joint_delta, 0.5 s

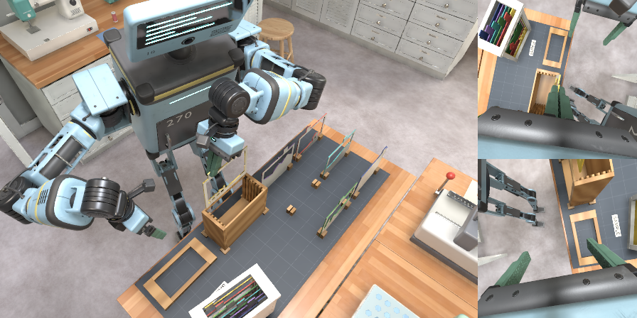R joints 85 64 -43 114 -73 106 -53, 398 -299 195, -9 32 -94, 97 26 -1, 110. L joints 119 2 -66 86 -85 95 11, 427 -107 308, 8 -33 -94, -97 -24 0, 1. Torso joints 463. Base. Camera 897 -333 1004, -52 34 -78, 55 83 0

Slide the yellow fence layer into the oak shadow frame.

L492504496510495494502499 B500500500
